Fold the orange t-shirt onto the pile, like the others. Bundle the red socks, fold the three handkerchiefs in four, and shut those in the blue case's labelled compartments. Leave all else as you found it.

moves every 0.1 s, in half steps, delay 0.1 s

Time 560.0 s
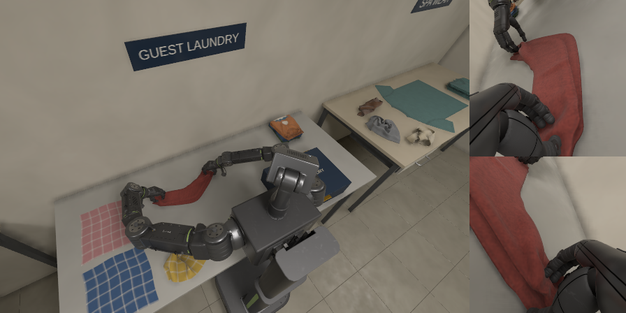C550 R475773443495599511401494510039t513515605i518565605m504567605r489565602l477566592e572709431 L406773394500600500422500438012t514464599i518442604m504436604r490436602l477434592e423704323

Lt499509505i500498501m500502501r500506500l500506500
Rm500498500 Lt499510505r500505500l500505500
Ri500498500 Lt499508504i500498501r500504500l500504500
R503496499 L503494499t499507503i500497501
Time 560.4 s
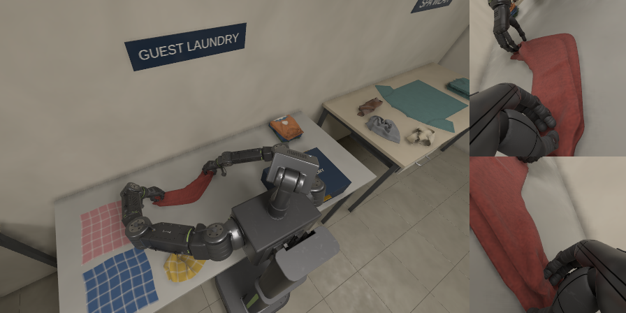C550 R475773443495599511401494510037t513515605i517563606m503564605r489565602l477566592e572709431 L406774394500600500422500438010t514465601i518445604m504440604r490443602l477441592e423704323

R503480499i500499499m500499500 L503478499
R504464498 L503462499r500501500l500501500
R506448497i500501499 L502448497t500509501i500500501m500502501r500497500l500497500
R509440492498498499500i500502500m500501500 L500442493t500514501i500495501m500496501r500491500l500491500
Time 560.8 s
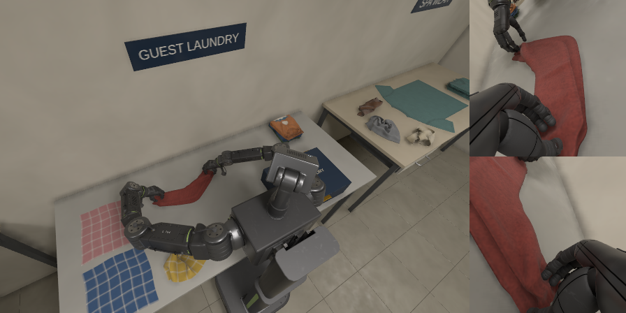C550 R475771443495599511401494510036t513515605i518562605m503563605r489565602l477566592e572708432 L406771394500600500422500438017t513471604i518442605m504441605r490445602l477443592e423703322

R514436487497492498500 L495442488500494500500t500515501i500493501m500494501r500490500l500490500
R520434482495486497500e517460514 L493444484500490500500t500510500i500494500m500494500
R526436478493482496500e521456515 L490446481500488500500
R528436475491482495500 L490448478500488500500
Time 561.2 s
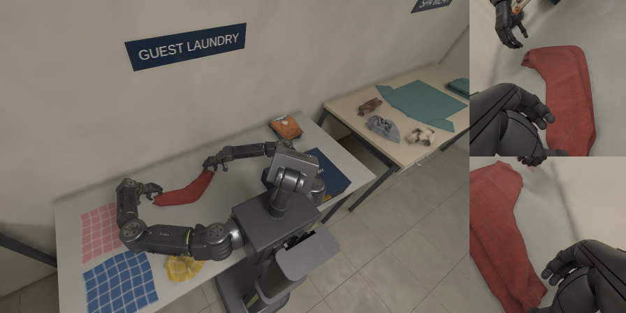C550 R477759440495599509400495505037t513515605i518564605m503564605r489565602l477566592e576700435 L405760392500600500424500435037t513486605i518436606m504436606r490435602l477434592e421698316

R531438474491482495500 L488448477501488498500
R529438473491480495500 L489450475501486498500
R528440475491480495500 L488452477500486500500
R527444477491482495500 L490456478500488500500
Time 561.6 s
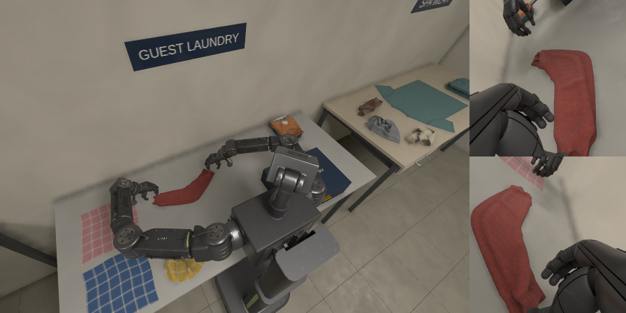C550 R481749436497600505400498495037t513515605i518564605m503564605r489565602l477566592e580696436 L403752389500600500429500430039t513486604i518435606m504435605r490435602l477433592e420695311

R525452480493486496500 L492462482500490500500
R519462483495488497500 L495470485
R513476489 L498480492500496500500
R507490495
